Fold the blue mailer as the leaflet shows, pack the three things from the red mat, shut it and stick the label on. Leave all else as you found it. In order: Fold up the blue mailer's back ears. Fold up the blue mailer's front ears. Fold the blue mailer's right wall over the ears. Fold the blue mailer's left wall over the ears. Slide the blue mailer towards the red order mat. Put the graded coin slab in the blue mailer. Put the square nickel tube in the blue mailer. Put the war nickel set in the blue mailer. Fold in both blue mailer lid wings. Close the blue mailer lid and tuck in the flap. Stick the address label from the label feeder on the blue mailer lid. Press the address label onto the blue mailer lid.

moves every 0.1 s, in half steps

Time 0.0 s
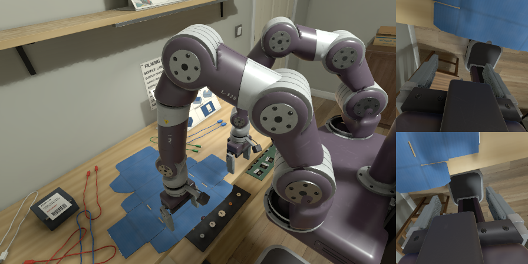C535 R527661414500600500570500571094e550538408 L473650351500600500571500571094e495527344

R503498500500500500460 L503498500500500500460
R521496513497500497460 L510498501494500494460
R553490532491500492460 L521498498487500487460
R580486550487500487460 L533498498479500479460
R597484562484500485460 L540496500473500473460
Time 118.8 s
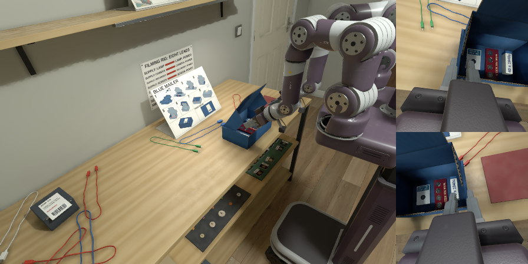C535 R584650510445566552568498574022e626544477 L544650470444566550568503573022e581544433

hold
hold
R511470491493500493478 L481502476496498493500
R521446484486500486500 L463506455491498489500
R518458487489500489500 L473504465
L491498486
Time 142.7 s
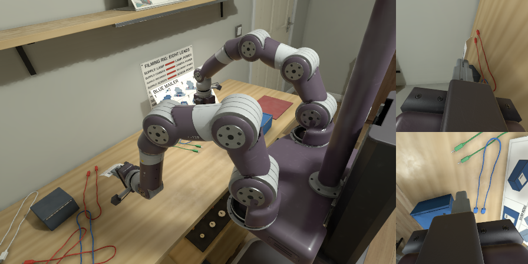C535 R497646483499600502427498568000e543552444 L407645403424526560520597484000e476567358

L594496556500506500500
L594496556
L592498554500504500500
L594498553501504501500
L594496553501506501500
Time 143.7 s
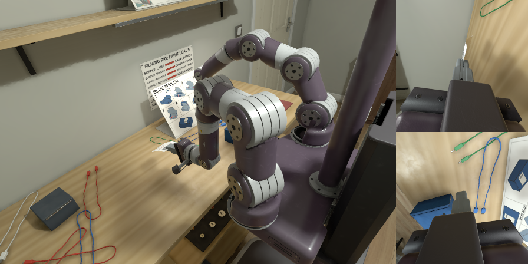C535 R497646483498600502427498568000e543552444 L456644432428526565519596482000e505563380

L582496547500504500500
L571498542501504501500
L555498532501504501500
L541496524
L523498511
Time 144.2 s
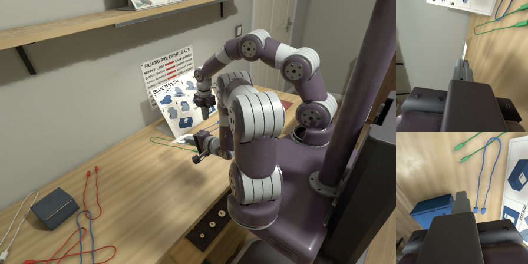C535 R497646483498600502427498568000e543552444 L474644443430526566518597482000e518563386

L509498503
L501498499501502499500
hold
hold
hold
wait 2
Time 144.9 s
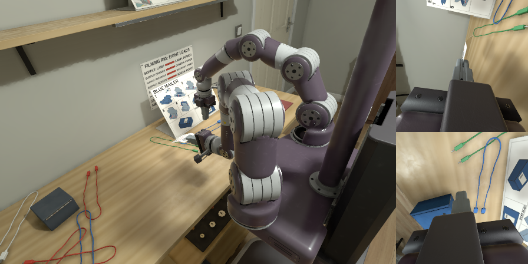C535 R497646483498600502427498568000e543552444 L475644443430526567519597482000e518563386

L499500496
hold
hold
hold
B500499500
B498494501
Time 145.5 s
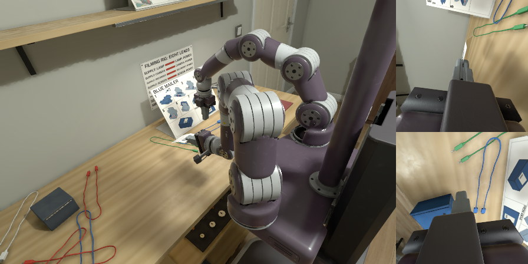C535 R497646483498600502427498568000e543552444 L474644443430526567519597483000e518563386

B495486502
B493477503
L507496501499500501500 B490469504
B487461505
B486454506
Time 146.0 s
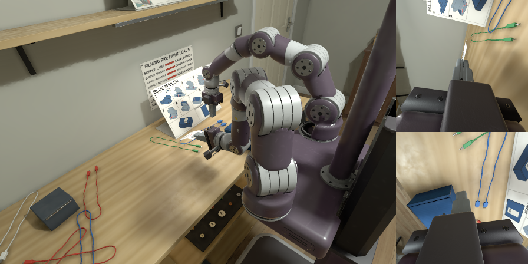C535 R508646489498600502426498567000e555552451 L486644449430526566519597482000e530563392

L503498500 B484448507
B482443507
B481439507
B480436508
B480435509
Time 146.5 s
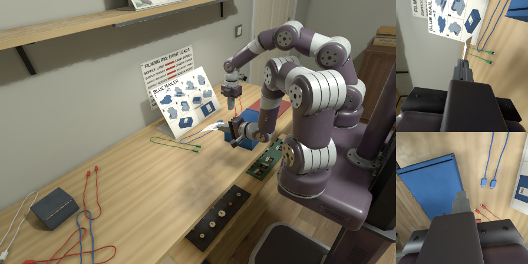C535 R533646504498600502424498565000e581552467 L512644463428526564519597483000e558563407

B479434509
B479434508
B480435508
B481438508
B482442507
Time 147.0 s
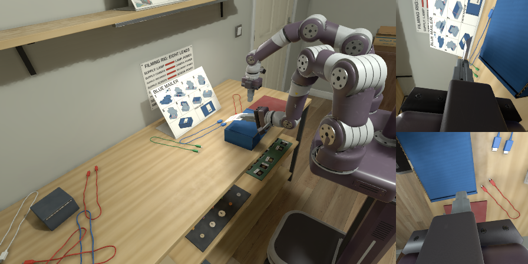C535 R561646521498600502422497563000e610552486 L542644480426526562520597483000e589563425

B483446507
B485453506
B487459505
B489466504
B492474504
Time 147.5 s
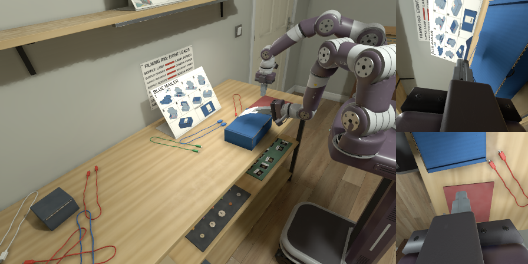C535 R581646534498600502421497561000e630552499 L562644492424526560520597484000e610563438

B495483503
B497491501
hold
hold
hold
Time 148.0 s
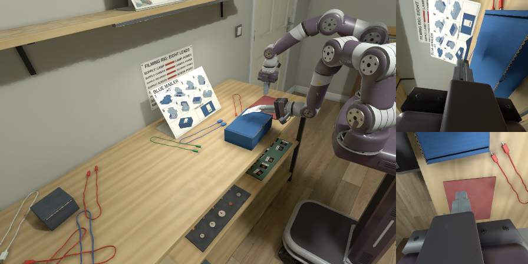C535 R584646536498600502420498561000e634552502 L565644494424526560521597484000e614563441

hold
R500498497 L503500500
R491500486 L499508504
R480504469 L496518507500498500500
R467508454 L494522509
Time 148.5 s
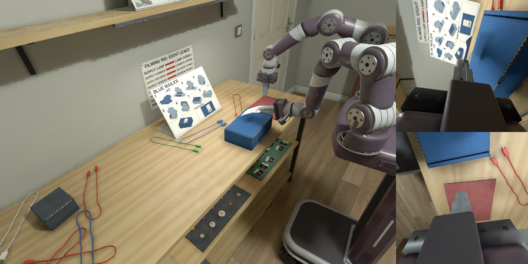C535 R582647533498600502421497561000e632553500 L565646495424526559521597484000e614565443

R459512442 L493524510500498500500
R454512435 L492526509
R453512434 L493526507
R453512434 L496522504
R453512434 L499520501
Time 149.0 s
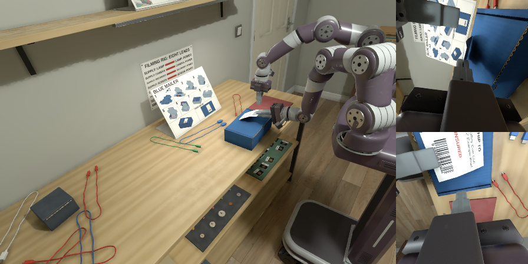C535 R569650517499600502421498561000e624557493 L562653498423526558521597484000e612572447

R456520437 L504522496
R459528442 L508526491
R469536455 L511528491
R480540469 L511528491
R489538480499500501500 L510520493
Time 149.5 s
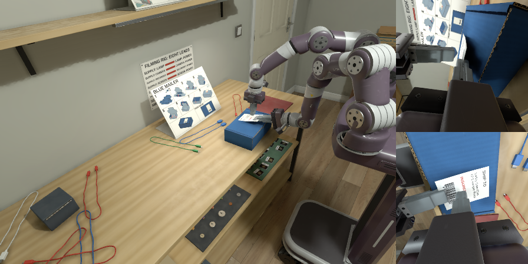C535 R559659503499600502421498561000e617565487 L564661497423526559521597484000e613579449

R491530489 L507512496
R496526493
R500520497 L501500499500500500512
R503516497 L501494499
R501512499 L501492499
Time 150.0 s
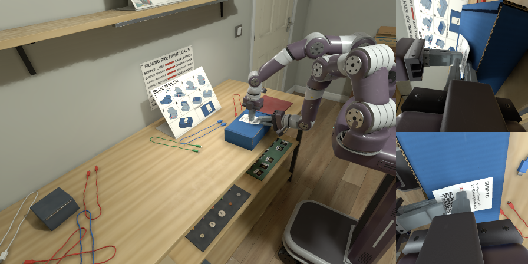C535 R557666502498600501421498561000e614570486 L565662496423526559521597484012e613580449

R501510499 L510490493
R501508499 L517488486
R501508501 L530486476
L532486476
L521490484
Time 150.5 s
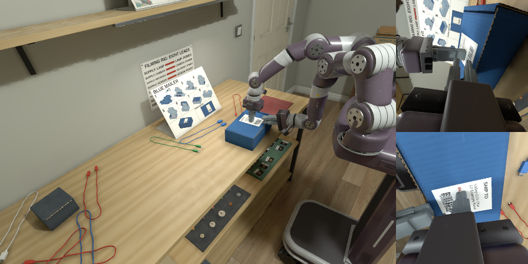C535 R557667502498600502421497561000e614571486 L570659492423526559521597484012e617577448

hold
hold
L500500500
hold
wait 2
L501500501
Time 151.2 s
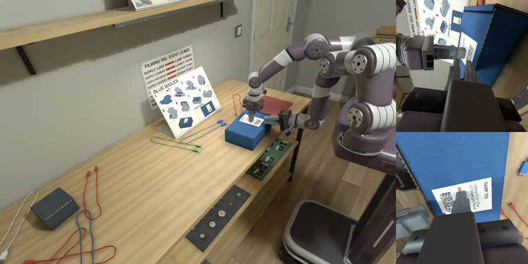C535 R557667502498600502421497561000e614571486 L571659491423526559521597484012e618576448

hold
hold
hold
R503494500 L503470489
R503482500500500500540 L500444475499500499540
R501478499500500500540 L481448451497500497540
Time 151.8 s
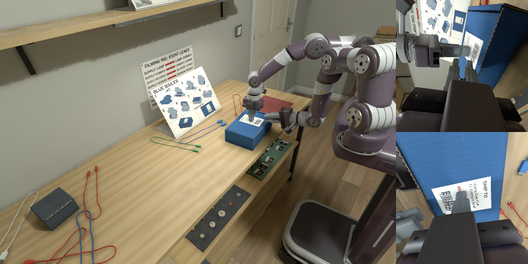C535 R557666502498600501421498561003e614570486 L571654489424527559521596483030e618570445

R500484497500500500540 L458464428496500493540
R500494497500500500532 L443474418494500492528
R501502499 L437480416494498492500
R503508500 L439482417494498492500
R503512500 L441480417493498493500
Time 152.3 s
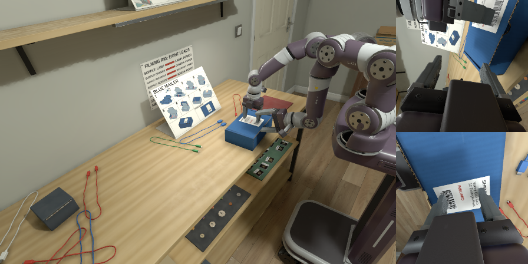C535 R557665502498600501421498561066e614570486 L556647468426536557529593478080e603558429

R503512500 L441480417493498493500
R501510499 L441482420493498490500
R501510499 L446484427494500492500
R503508500 L454484435494500494500
R503510500 L463488449496498496500
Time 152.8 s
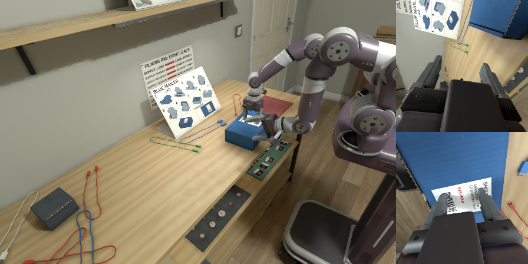C535 R557667502498600502421497561066e614571486 L541642447429544555535590473080e594549410

R503504500 L473492465496498496500
R503484500e499506501 L484496482e473488493
R506456503500500500514
R514432517
R530426532
